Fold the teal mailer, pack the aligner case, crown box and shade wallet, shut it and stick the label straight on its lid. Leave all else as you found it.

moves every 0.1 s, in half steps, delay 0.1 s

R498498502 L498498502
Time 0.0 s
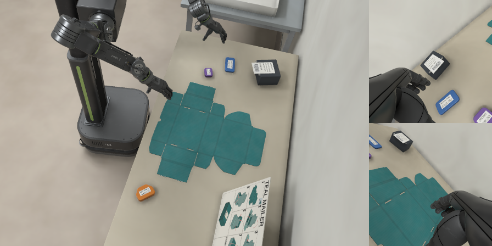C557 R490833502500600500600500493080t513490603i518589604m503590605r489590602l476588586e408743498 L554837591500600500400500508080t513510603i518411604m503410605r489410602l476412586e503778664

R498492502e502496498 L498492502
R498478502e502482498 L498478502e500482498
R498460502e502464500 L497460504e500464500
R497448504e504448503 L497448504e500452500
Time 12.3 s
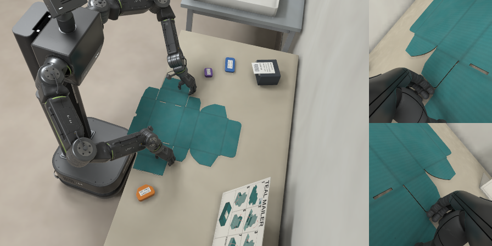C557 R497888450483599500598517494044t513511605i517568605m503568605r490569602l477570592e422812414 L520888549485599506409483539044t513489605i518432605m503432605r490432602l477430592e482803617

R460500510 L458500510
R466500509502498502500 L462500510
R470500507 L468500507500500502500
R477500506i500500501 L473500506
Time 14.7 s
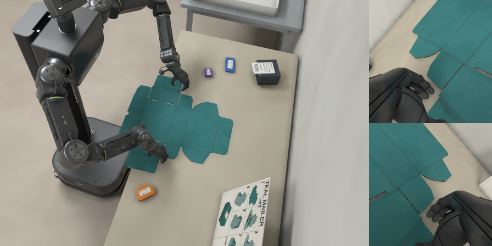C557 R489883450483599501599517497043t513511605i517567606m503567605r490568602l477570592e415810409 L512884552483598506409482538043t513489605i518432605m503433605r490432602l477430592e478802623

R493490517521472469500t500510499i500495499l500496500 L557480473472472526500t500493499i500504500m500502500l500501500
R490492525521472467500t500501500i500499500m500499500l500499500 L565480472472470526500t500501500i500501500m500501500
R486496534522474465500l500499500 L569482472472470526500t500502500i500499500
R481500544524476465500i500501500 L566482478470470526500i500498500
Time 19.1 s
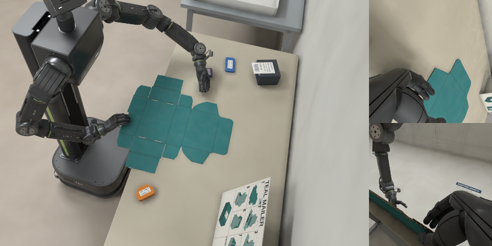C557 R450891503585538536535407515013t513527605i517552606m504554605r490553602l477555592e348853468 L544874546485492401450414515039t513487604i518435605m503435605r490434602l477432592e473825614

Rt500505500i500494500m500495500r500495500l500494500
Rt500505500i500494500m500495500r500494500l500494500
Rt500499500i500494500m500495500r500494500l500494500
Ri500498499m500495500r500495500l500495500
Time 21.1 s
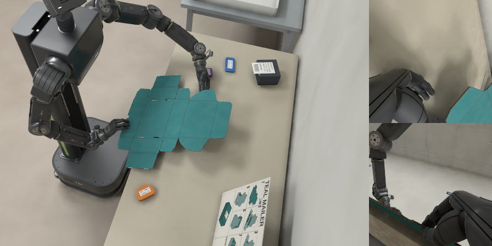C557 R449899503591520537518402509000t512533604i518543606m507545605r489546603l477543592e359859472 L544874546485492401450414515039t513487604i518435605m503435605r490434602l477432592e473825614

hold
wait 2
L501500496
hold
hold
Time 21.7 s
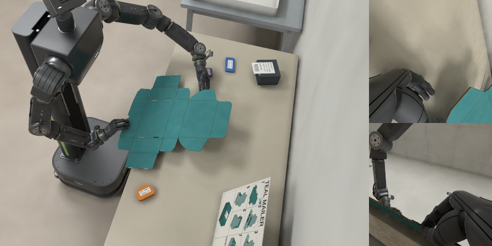C557 R449899503591520537518402510000t513533604i518543606m507546605r489546603l477543592e359859472 L544874546485492401450414515039t513487604i518435605m503435605r490434602l477432592e473825614

hold
Rt507535478r502488494l503497498 L481492491501504496500
L466484483501510492500e484500524
L455486463506520491500e492500515
Ri498480489m497489494r501489494l501499499 L454492444509530491500
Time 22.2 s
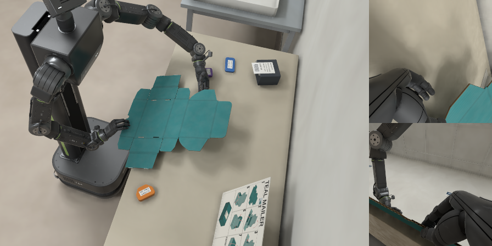C557 R450899503591520537518402509000t513533604i518543606m507546604r490546603l479543591e359859472 L542873545483492402449415515039t513487604i518435605m503435605r490434602l477432592e473825615

L454498430513536494500
L457502424515538496500r500501500
Rt507535479i498480490m502491496r500491495l500500499 L459502427517538497500
L460502431517538497500t500497500i500503500m500502500r500503500l500502500
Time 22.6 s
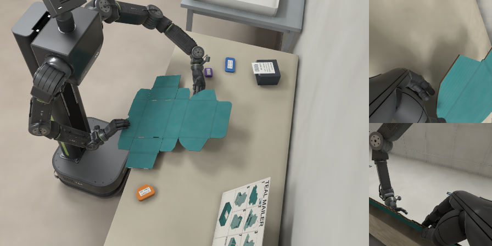C557 R450899503590520538518402509000t513533604i517543605m501547605r490546602l479543591e359859472 L534873535466499406449416519039t513487604i518435605m503435605r490434602l477432592e474825613

Rl499500500 L464502436512532498500t500493499i500504500l500503500
Rm502489495l499501500 L467502442509524497500t500498500i500502500l500501500
L474502457506514499500t500492499i500504499m500502500l500502500
Lt500502500i500500499m500501500l500501500
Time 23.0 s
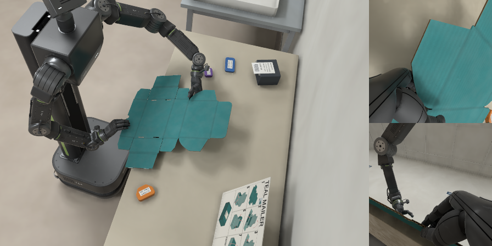C557 R450899503590520538518402509000t513533604i518544606m503547605r490547602l478544591e359859472 L528874525450506414452415522032t513482604i518438605m503437605r490437602l477434592e479825606

Li500499500
Rm500488494l499501501 Lt500500501i500501501m500502501r500503500l500502500
Lt500497500i500503500m500505500r500505500l500505500
Lt500496500i500505500r500505500
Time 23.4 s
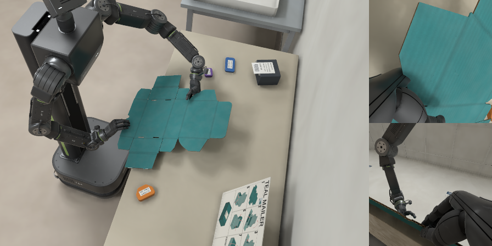C557 R450899503590520538518402509000t514533604i518544606m504547605r489547602l478545591e359859472 L526874522447508415452415522032t513483604i518438605m503438605r490437602l477436592e479824605

Lt500496500i500505500m500506500r500505500l500505500
Lt500496500m500505500r500505500l500505500
Rl500499500 Li500505500m500505500r500505500l500505500
Lt500496500i500505500m500505500r500505500l500505500
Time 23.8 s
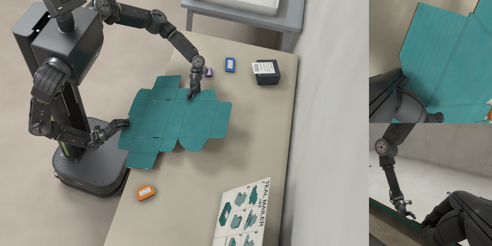C557 R450899503590520538518402509000t513533604i518544606m504547605r489547602l477546592e359859472 L526874522447508415452415522021t513478604i518444605m504445605r490444602l477442592e479824605

Li500505500m500505500r500505500l500505500
Lt500496500i500505500m500505500r500505500l500505500
Lt500496500i500505500m500505500r500506500l500505500
Lt500496500i500502500m500505500r500506500l500506500
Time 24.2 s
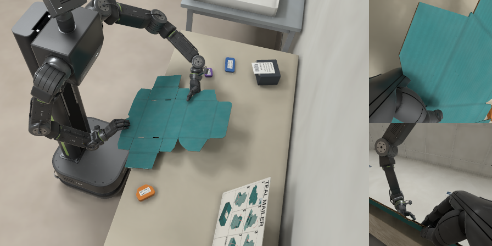C557 R450899503590520538518402509000t513533604i518544606m504547605r489547602l477545592e359859472 L526874522447508415452415522011t513474604i518449606m504451605r490450602l477448592e479824605

Lt499496500i500500499m500505500r500506500l500506500
Lt499496500i500499500m500505500
Lt500496500i500499500m500501499
R500500500 Lt500495500
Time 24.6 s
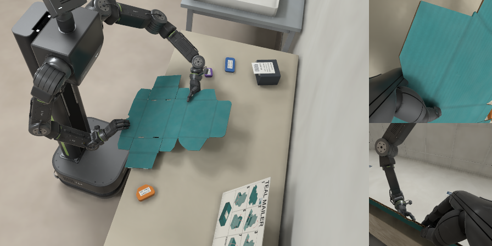C557 R450899503590520538518402509000t513533604i518544606m504547605r489547602l477545592e359859472 L526874522447508415452415522003t512469604i518451605m503456606r490457603l476455592e479824605

R500492500498500512500 L504500499499500494500t501494498i500504499m500504498r500502500l501503500
R500480500495500521500 L509500497498500489500t502481491i499511496m501509496
R500470500492498527500 L509500497498500489500t504470482i499518492m501514494r500503499
R498464498489498529500 L506500499497500491500t505467479i499518491m501514492r501507496
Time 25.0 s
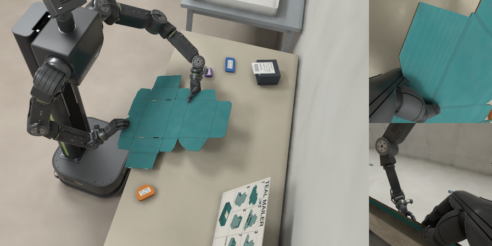C557 R450898503589524538522403510000t514533604i518544606m504547605r489547602l477545592e357858471 L527874522447509415450416523000t513466604i517452605m503456606r489458603l477458592e479825604

R502452498493498529500t505534480i497478488l500499500 L511498498496500487500i500518491m501515492
R509442495499500530500 L519500497495500479500
R519440495504500529500 L525500494494500471500i500519491r501504498
R530448493504500525500i497477488m500490495r501495498l500499500 L530502493493500467500t503469480m502513493r501502499
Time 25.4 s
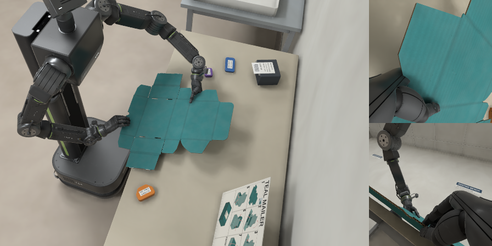C557 R451892503584539537536408514000t515533604i518545606m504546605r490543600l477545592e348853467 L529874521448511415444421524000t514464603i516453605m502458605r489462601l477459592e479826604

R540466490503500519500 L528502492493500467500
R548484489 L523502494493500468500
R550498490t503534480m502493497r500497499l500499500 L511496496493500465500e491506507
R550506492 L496490497492500458500t500470481i500521489m501511493e484508524
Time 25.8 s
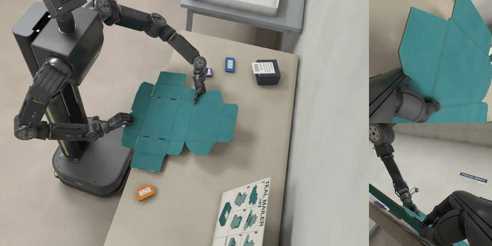C557 R456886501579547539546412512000t515533604i518544606m501544604r490541600l477544592e348853462 L534875520450517415431433527000t516463603i516452605m504459605r490464600l477459592e479828602

R537506494 L480486501491500452500e473510542
L467484503489500452500t498473483m501512493
Rt503535479l500499500 L457484501490502450500t496476484i499525487
Rt504537477m501494496r500500501 L451488500490502450500t500474482i499523489m502511493
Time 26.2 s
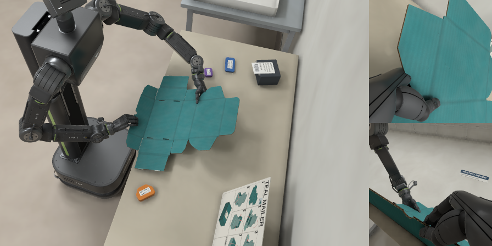C557 R461886500579548539547413512000t515533604i518543605m503542604r490540600l477543592e353854461 L534873521457524413416453529000t519458601i517449606m502458605r490463600l477459592e475829607

L448492498489502452500
L446496498489502452500
Rr501498499l500499499 L448496498489502452500
R510504504 L449498500489502452500
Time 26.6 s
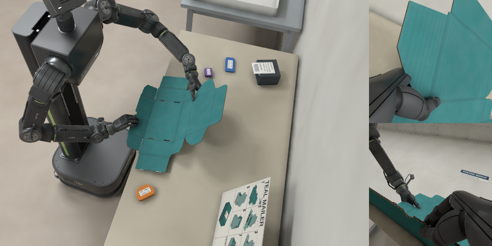C557 R462886500579548539547413512000t515533604i518543606m504542603r490541601l477542592e353854461 L529871522464531412407480531000t520458601i518449606m503455606r490461601l477459592e468833613

R508508503499500496500 L449498500487502451500i498522490r501505497
R504512503497500491500 L449502502487502451500
R504514503496500487500 L447504504487500453500
R502516502496502487500 L444508505487500453500i497520491
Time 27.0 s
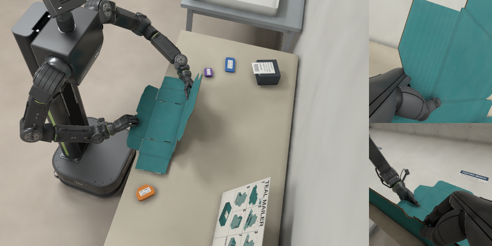C557 R462887500580547538545412513000t515533604i518543606m504543603r490541601l478541591e353855462 L523870523473536410406509532000t520459602i519450606m503454607r489458602l477459592e457841615

R504516503498502489500 L443512505487500453500
R504514503497500491500 L442518507489502454500e412554468
R506510503499500496500 L444524505489502454500e421548463
L448528506490504458500t500477486i498514494m501512494r502507497l500502499e433540461
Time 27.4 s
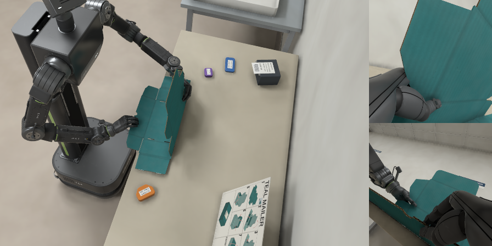C557 R461888500583542537539409514000t515533604i518544606m504543603r490541601l478541591e355856464 L515871525483536408412537530000t519461602i519451605m503454607r489456602l477458592e443851612

L459526506493510467500t500491496i499504498m500505498r501503499l500501500
L469522505499518478500t501499500i500499500m499500500r500501500l501500500
L477518504504524486500t501499499i501497500m499499499r500500499l500500499
L483516503508526489500i501498501m500500499r500502499l501501499
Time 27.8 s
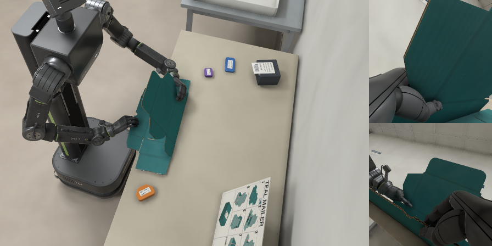C557 R461889500583541537538409514000t515534604i518544606m504543603r490542601l478541591e355856464 L509875526488537408424556532000t518464603i518452605m503452607r489454603l476456593e435855607

L485516504512528490500t501498498i501498500m501500499r501501499l501500500
L485514506514528488500t501500499i500497500m501498500r501499499l502498500
L485514506516530486500t498510500i500492500m501490499r500493499l502485500
L487514508516530486500t496508501i499497500m500496498r501495498l502490499
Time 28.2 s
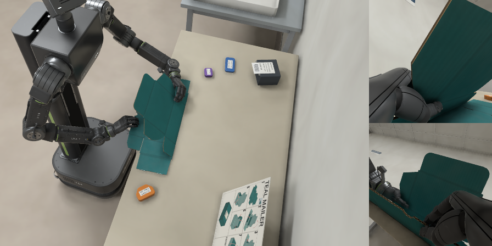C557 R462889500583541537538409514000t515534604i518544606m504544604r490542601l478541591e355856464 L507878527478543412433559546003t519465603i519448605m504449607r488451603l476455593e440854608

L489514506519530485500t494515501i499493500m500493497r501493498l501487499
L491514507521530485500t495509501m500497498r501494498l500495499
Rt504535478i497477487m500491495r500498499 L491514507525530484500t497510501i499491499m500493498r502489499l499492500
L491514507527530484500t499504501i499495499m500497499r501492500l499496500
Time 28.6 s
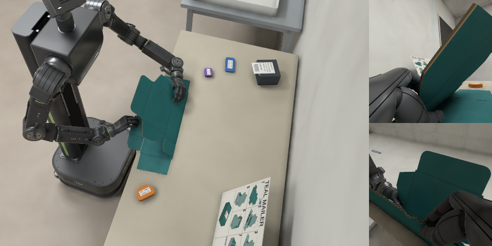C557 R462889500583541537538409514000t515534604i518544606m504544604r490542601l478541591e355856464 L505880529469553421447559561027t514478604i518438606m504439605r489442601l478441592e446851609

L491514507533530485500t500508500i499492499m500493499r500493501l500492500
L491512505537530484500t500505500i500495500r499498501
L491514505539528482500t500506500i500495500m500497500r499498501l500494500
L491514503540526480500m500501501e538466516
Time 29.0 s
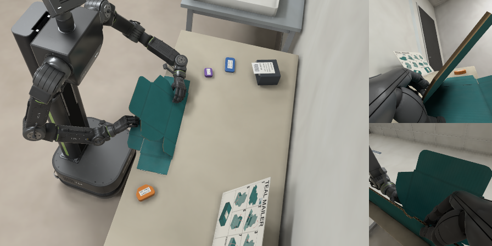C557 R462889500583541537538409514000t515534604i518544606m502544604r490542601l478541591e355856464 L504882530463568436463552577046t513486604i517426604m503428603r490433602l477433592e452847610

L491514503529518484500i500501500m500504501e526474512
L490514498i501504501m500507502
L490516498511506498500i501507501m500510502
Li501509502m500512502
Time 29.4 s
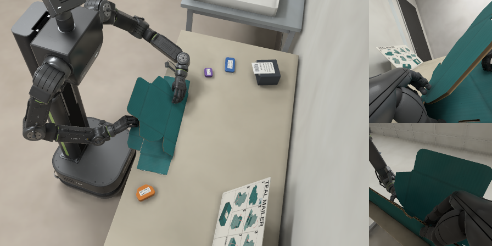C557 R462889500583541537538409514000t515534604i518544606m502544604r490542601l478541591e356856464 L504882532465580451476543587054t513489604i517421604m504423603r489431602l477430592e457842613

Li501510501m500514502
Li501511501m499515501
Li501512501m499516501
Li500512501m499517500
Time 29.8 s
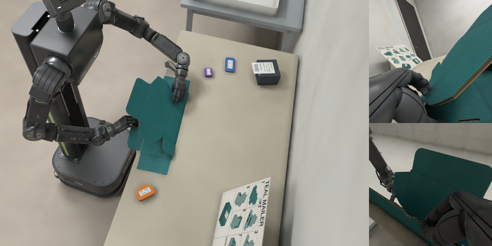C557 R462889500583541537538409514000t515534604i518544606m502544604r490542601l478541591e356856464 L505882532465580451476543587052t513489604i518424605m504425605r489432602l477430592e457842613

Li500512500m500518499
Li500512500m500519499
L490516498503502505500i501512499m500519498
L492514497494498513500i501512499m500519498
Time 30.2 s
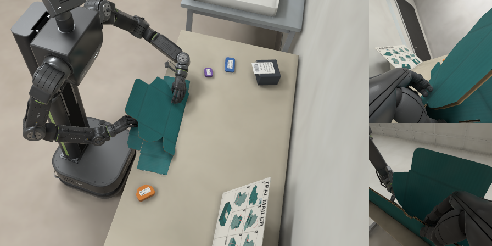C557 R462889500583540537538409514000t515534604i518544606m502544604r490542601l478541591e356856464 L504882532465580451477543587049t513489604i517427606m503427606r489432602l477430592e457842613

L496510497482492522500m500520497
Rm502490494 L501504496477488531500i500510499
L505498497476486537500
L509490493481484542500i500502500m500513497
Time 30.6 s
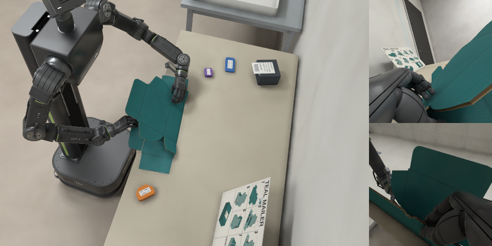C557 R462889500583541537538409514000t515534604i518544606m502544604r490543601l478541591e356856464 L504882531460572443469548582041t513489605i518436605m503435606r489432602l477430592e456845611

L515482494485484544500i500497501m500510497
L519478493491486547500i500494501m500505498
L525474494496486548500m500500499
L530474493500486549500m500497500
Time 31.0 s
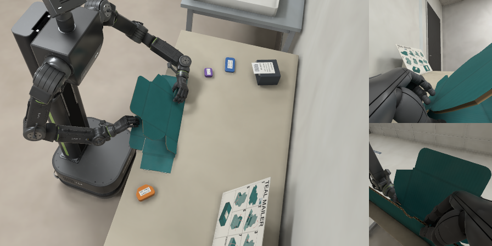C557 R462889500583541537538409514000t515534604i518544606m503544604r490543601l478541591e356856464 L506879530450556433452546574036t513489605i518435605m503444604r489432602l477430592e455846608

L532474491505484547500m501495501
L534474489509480546500m501493501
L536476489514476543500m501493501
L540480488516474541500m500494501e520480513
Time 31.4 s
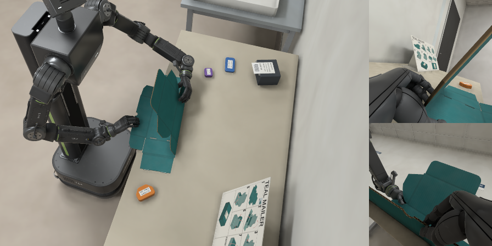C557 R462889500583541537538409514000t515534604i518544606m503544604r490543601l478541591e356856464 L511874528443542429435530570040t513489605i518433605m504439604r489432602l477430592e458845607

L545484487514476541500i500499500m500495501e525478508
L551490486512480542500t500501500
L553496486510484542500t500503500i500497500m500496500r500497500l500498500
Rt504534479 L549502487509488536500t500504500i500497500m500496500l500497500
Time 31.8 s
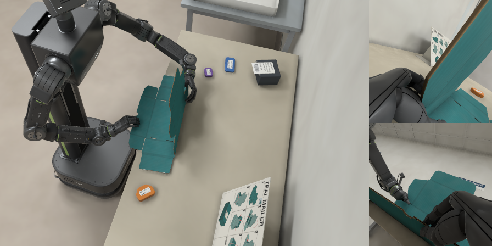C557 R463889500583541537538409514000t515534604i518544606m503544604r490543601l478541591e356857464 L519871526443534425422507562044t513489604i518432605m504433605r489432602l477430592e463842607

R494504499 L539506494506492529500t500504500r500497500
R488502502 L521502520t500503500
R479502503 L504496551
R467502507 L487492581
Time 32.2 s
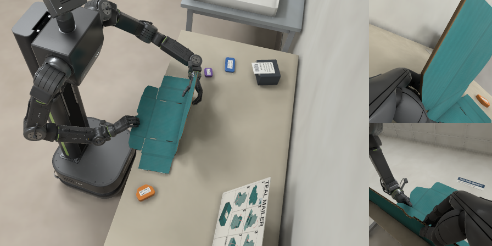C557 R462889500583541537538409514000t515534604i518544606m503544604r490543601l478541591e355856464 L526872525442526423419491558051t512493604i518429605m504429605r489429602l477427592e468840603

R454502509499500504500 L478488604t500499500
R446500512 L469488617
R444500511 L468486625
R448500510 L471486619e467472570
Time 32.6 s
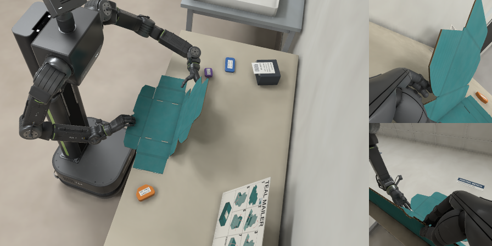C557 R456889501583541537539409514000t515534604i518544606m503544604r490542601l478541591e351854465 L523870540442526423419490557052t512493604i518429605m504429605r489429602l477427592e463838613

R458500508 L478488602e475472555
R473502506500500502500 L485492567
R484502501
L496498512
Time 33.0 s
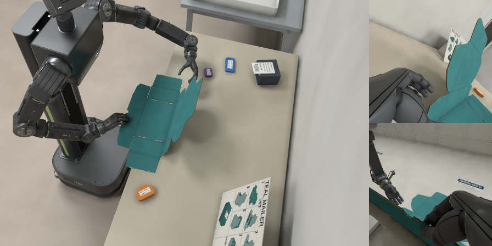C557 R450888503583542537540409514000t515534604i518544606m503544603r490542601l478541591e346851466 L520869557442526423419490557051t512493605i518429605m504429605r489429602l477427592e458834623

hold
R496502499
hold
hold
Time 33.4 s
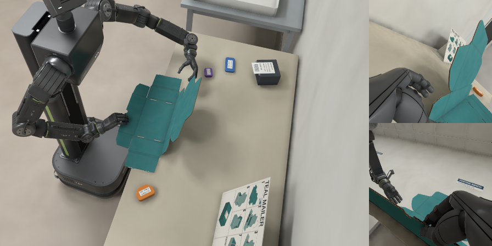C557 R449889503583542537540409514000t515534604i518544606m503544603r490542601l478541591e345851466 L519869559442526423419490558051t512493605i518429605m504429605r489429602l477427592e458833623

Rt503525487i498483492m501492496 L477496490504510488500t500503500i500496500m500496500r500496500l500497499
Rt501508497i499495498m500498499r500499500 L460494484510518477500t500509500i500491500m500491500r500491500l500492498
Rt500499500i500501500m500501500r500501500l500501500 L447494477513524468500t500514500i500486500m500486500r500488500l500489496
R500500500500500502500 L445494475514526464500t500515499m500485500r501488500l500489495
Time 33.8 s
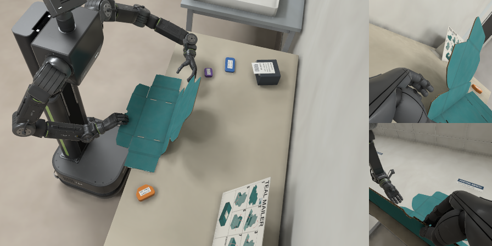C557 R449889503583542537540409514000t515533604i518545606m503544604r490542601l478541591e345851466 L517868558440530426421493561058t512496605i518425606m504425605r489425602l477424591e457833624

R506498499497502506500m500501500r500501500l500501500 L449496476514528462500i500492499l500492496
R512498498493504509500 L453496474514528462500i500496499r500494500
R517496497490504511500t500497500i500504500m500504500r500504500l499504500 L458498473514528462500r500496500
R519496495490504511500t499490500i500511499m500510501r500510500l499512501 L462498472514528462500
